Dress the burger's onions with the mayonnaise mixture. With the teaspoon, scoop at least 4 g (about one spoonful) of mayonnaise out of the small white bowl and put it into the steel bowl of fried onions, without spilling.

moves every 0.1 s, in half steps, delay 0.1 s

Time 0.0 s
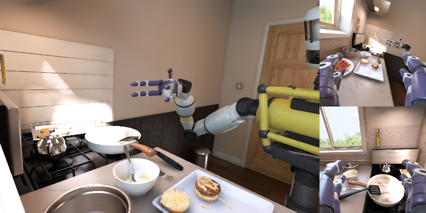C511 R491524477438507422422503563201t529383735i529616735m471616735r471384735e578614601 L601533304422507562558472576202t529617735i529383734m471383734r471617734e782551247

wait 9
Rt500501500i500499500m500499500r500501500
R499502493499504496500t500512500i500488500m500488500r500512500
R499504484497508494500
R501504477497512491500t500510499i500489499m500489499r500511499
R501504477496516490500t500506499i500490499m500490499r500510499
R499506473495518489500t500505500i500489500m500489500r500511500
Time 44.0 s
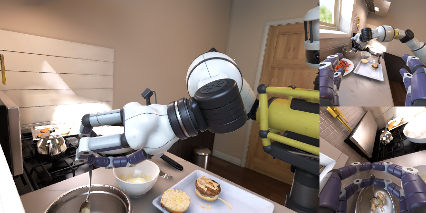C511 R460552354414545524548554569000t529487710i529510710m471514711r471486711e557488446 L601533304422507562558472576202t529617735i529383734m471383734r471617734e782551247

hold
hold
hold
hold
hold
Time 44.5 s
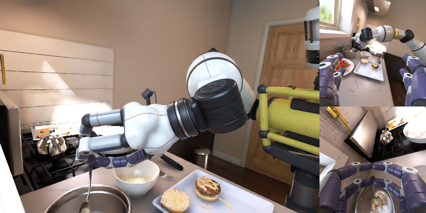C511 R460552354414545524548554569000t529487710i529510710m471514711r471486711e557488446 L601533304422507562558472576202t529617735i529383734m471383734r471617734e782551247

hold
hold
hold
hold
hold
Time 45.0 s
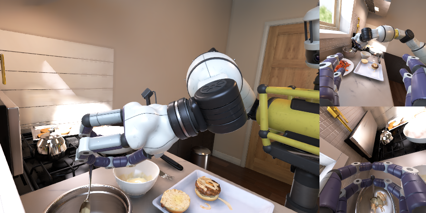C511 R460552354414545524548554569000t529487710i529510710m471514711r471486711e557488446 L601533304422507562558472576202t529617735i529383734m471383734r471617734e782551247

R501484507500502494500
R504466516502504490500
R504448524503508486500
R506444527505508482500
R506450530505510479500i500499499
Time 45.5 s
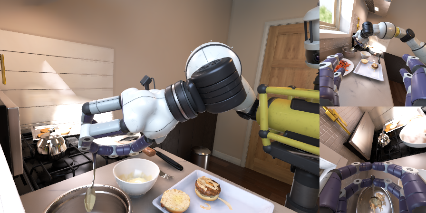C511 R461545358419551528554549569000t529487710i529510710m471514711r471486711e558486447 L601533304422507562558472576202t529617735i529383734m471383734r471617734e782551247

R508458537505510479500
R509476541506510480500
R512492547507510482500i500498499
R514500558509512480500
R517502570508512479500
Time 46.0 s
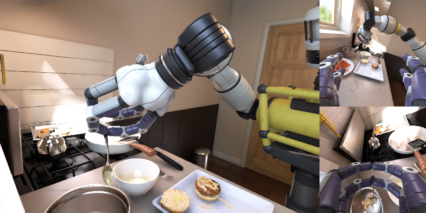C511 R465538369432564536567533566000t529487710i529510710m471514711r471486711e558483450 L601533303422507562558472576202t529617735i529383734m471383734r471617734e782551247

R518504574508512479500
R519506578509512478500
R520510573506512478500
R514512567505512479500
R512516555505512482500
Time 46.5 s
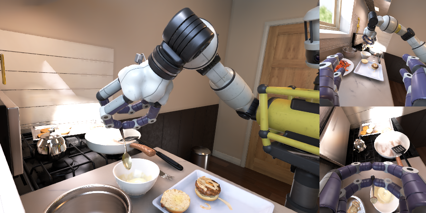C511 R470540388448573545577517561000t529487710i529510710m471514711r471486711e552480461 L601533303422507562558472576202t529617735i529383734m471383734r471617734e782551247

R509524544502510484500
R505542534499508487500
R504560533497508489500
R501574527497508489500e475524524
R502578523495506489500
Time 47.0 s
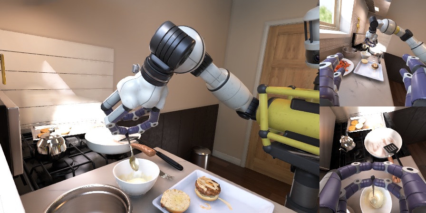C511 R473551399459578547582509556000t529487710i529510710m471514711r471486711e546482470 L601533304422507562558472576202t529617735i529383734m471383734r471617734e782551247

R501566516495504491500
R498550513494504494500
R498534507494502494500
R498528504
R498520504494500497500
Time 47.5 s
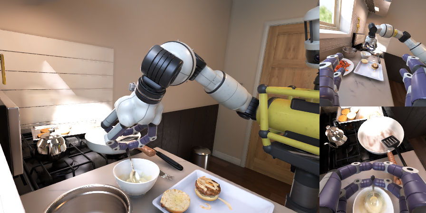C511 R473565402465582545584506554000t529487710i529510710m471514711r471486711e540488475 L601533304422507562558472576202t529617735i529383734m471383734r471617734e782551247

R499514501
R500506500
hold
hold
hold
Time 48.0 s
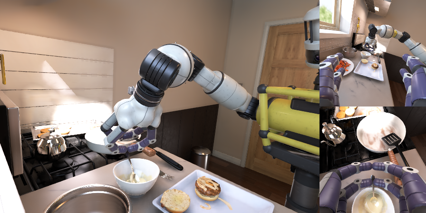C511 R473568403466583544584506553000t529487710i529510710m471513711r471486711e539489477 L601533304422507562558472576202t529617735i529383734m471383734r471617734e782551247

hold
hold
Rt500501500m500498499r500502499
Rt500493508i500508507m500507507r500493507
Rt500477519i500520514m500517513r500483513
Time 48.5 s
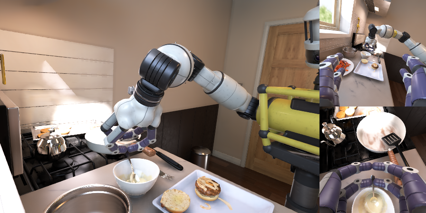C511 R473568403466583544584506553000t529487711i529510710m471514711r471486711e539489477 L601533304422507562558472576202t529617735i529383734m471383734r471617734e782551247

Rt500468520i500537521m500533521r500467521
hold
Rt500485505m500518508r500482508
Rt500494502m500506502r500494502
Rt500498500
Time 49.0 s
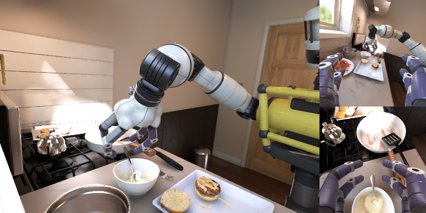C511 R473568403466583544584506553068t529453734i529547732m471547732r471453732e539489477 L601533304422507562558472576202t529617735i529383734m471383734r471617734e782551247

hold
hold
hold
hold
hold
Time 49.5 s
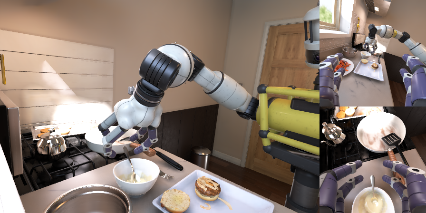C511 R473568403466583544584506553069t529452733i529547732m471548733r471452733e539489477 L601533304422507562558472576202t529617735i529383734m471383734r471617734e782551247

hold
hold
hold
R500498500
R503486500499500501500
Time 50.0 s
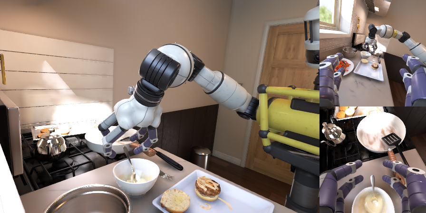C511 R473568403466583544584506553069t529452733i529547732m471548733r471452733e539489477 L601533304422507562558472576202t529617735i529383734m471383734r471617734e782551247

R507472499497500503500
R510458496494500506500
R514454497493500507500
R524452505491500508500
R536448515488500511500
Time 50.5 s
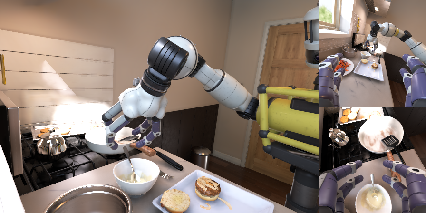C511 R475559402462583540584513553069t529452733i529547732m471548733r471452733e540484481 L601533303422507562558472576202t529617735i529383734m471383734r471617734e782551247

R556442524486500514500
R569442531484500515500e518438582
R571446534484500515500
R569450534487502512500
R556462527489502508500
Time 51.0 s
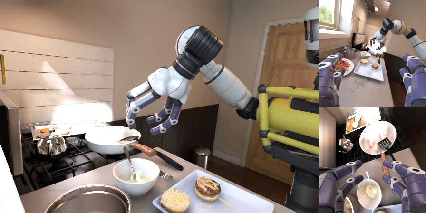C511 R490544408447580527579534551069t529452733i529547732m471548733r471452733e544469500 L601533304422507562558472576202t529617735i529383734m471383734r471617734e782551247

R541472519493502504500
R520486512
R504496502502504496500
hold
hold
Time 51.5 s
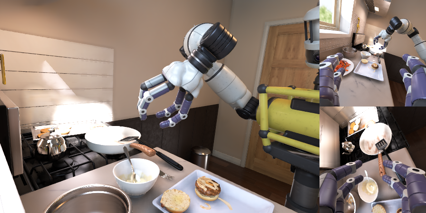C511 R497539412444579524578540548070t529452733i529547732m471548733r471452733e547464510 L601533304422507562558472576202t529617735i529383734m471383734r471617734e782551247

R501500501
hold
hold
hold
hold
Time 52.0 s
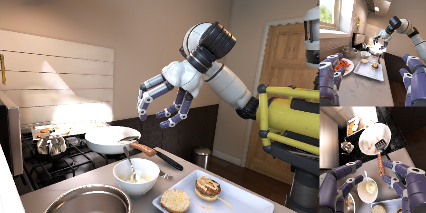C511 R497539412445580524578539548070t529452733i529547732m471548733r471452733e547464509 L601533304422507562558472576202t529617735i529383734m471383734r471617734e782551247

hold
hold
hold
hold
hold
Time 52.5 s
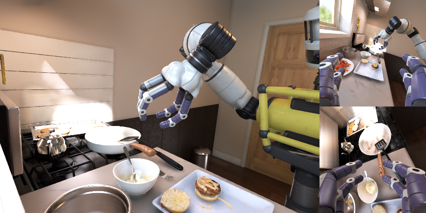C511 R497539412445580524578539548070t529452733i529547732m471548733r471452733e547464509 L601533304422507562558472576202t529617735i529383734m471383734r471617734e782551247

hold
hold
hold
hold
hold
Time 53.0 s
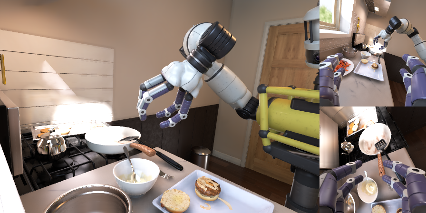C511 R497539412445580524578539548070t529452733i529547732m471548733r471452733e547464509 L601533304422507562558472576202t529617735i529383734m471383734r471617734e782551247

hold
hold
hold
hold
hold
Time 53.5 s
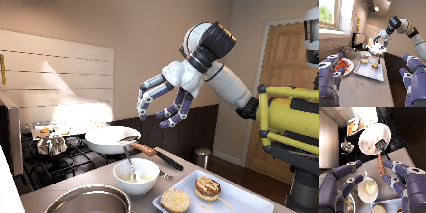C511 R497539412445580524578539548070t529452733i529547732m471548733r471452733e547464509 L601533304422507562558472576202t529617735i529383734m471383734r471617734e782551247

hold
hold
hold
hold
hold
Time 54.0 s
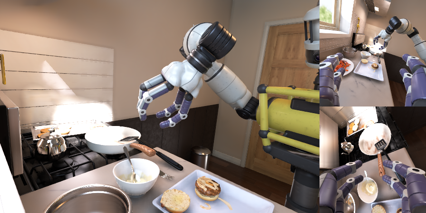C511 R497539412445580524578539548070t529452733i529547732m471548733r471452733e547464509 L601533304422507562558472576202t529617735i529383734m471383734r471617734e782551247

hold
hold
hold
hold
hold
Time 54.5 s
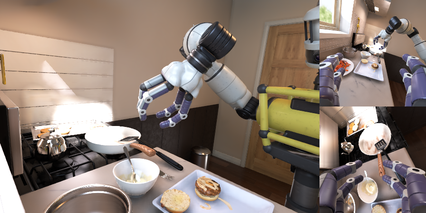C511 R497539412445580524578539548070t529452733i529547732m471548733r471452733e547464509 L601533304422507562558472576202t529617735i529383734m471383734r471617734e782551247

hold
hold
hold
hold
hold
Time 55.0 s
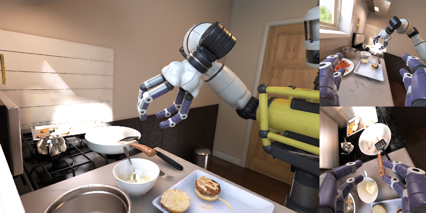C511 R497539412445580524578539548070t529452733i529547732m471548733r471452733e547464509 L601533304422507562558472576202t529617735i529383734m471383734r471617734e782551247

done
